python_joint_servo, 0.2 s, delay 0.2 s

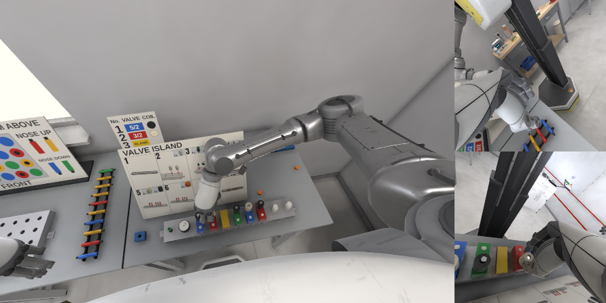R joints 60 34 -88 119 92 -58 -61, 339 3 101, -2 1 -100, -85 53 3, 16, tips 16 34 134, 26 66 135, 7 67 135, -12 47 60. L joints 58 111 -98 129 130 -52 -112, 256 464 202, 0 0 -100, 36 93 0, 45, tips 14 -20 134, 26 -81 136, 6 -81 135, -11 -44 71. Torso joints 915. Base. Head -11 54. Camera 126 -11 753, 57 -11 -81, -19 -98 0
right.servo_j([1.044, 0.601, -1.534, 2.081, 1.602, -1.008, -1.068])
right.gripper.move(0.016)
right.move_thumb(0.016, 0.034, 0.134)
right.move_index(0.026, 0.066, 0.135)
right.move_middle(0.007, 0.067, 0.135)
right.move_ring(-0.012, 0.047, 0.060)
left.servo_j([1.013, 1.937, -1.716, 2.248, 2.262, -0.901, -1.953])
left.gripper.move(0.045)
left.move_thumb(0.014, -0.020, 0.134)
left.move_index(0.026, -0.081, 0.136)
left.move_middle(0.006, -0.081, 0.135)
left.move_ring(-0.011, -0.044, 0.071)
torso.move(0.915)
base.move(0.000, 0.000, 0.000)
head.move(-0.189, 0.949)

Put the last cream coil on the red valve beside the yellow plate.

right.servo_j([1.027, 0.589, -1.546, 2.055, 1.587, -1.001, -1.085])
right.gripper.move(0.002)
right.move_thumb(0.015, 0.054, 0.127)
right.move_index(0.024, 0.056, 0.132)
right.move_middle(0.006, 0.057, 0.131)
right.move_ring(-0.011, 0.046, 0.060)
left.move_thumb(0.013, -0.020, 0.134)
left.move_index(0.026, -0.082, 0.136)
left.move_middle(0.006, -0.082, 0.135)
head.move(-0.188, 0.948)
